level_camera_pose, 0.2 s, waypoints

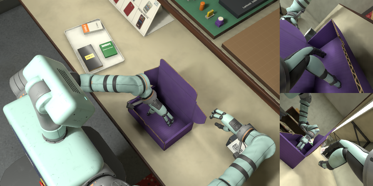R 281 1170 598, -41 77 48, -50 -63 59, 22, tips 13 22 104, 18 56 105, 3 57 106. L 80 1300 672, 4 100 -2, -88 4 48, 81, tips 13 12 103, 18 -89 104, 4 -89 105. Base. Camera 1312, 0 85 52, 100 0 0
R570792399459577548450437559022t500500500i500500500m500500500 L520825418504600498412504548081t500500500i500500500m500500500 B500500500

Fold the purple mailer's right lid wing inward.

R565797401453570554454428552022t500501500 L520827418503600499412503548081t500499501
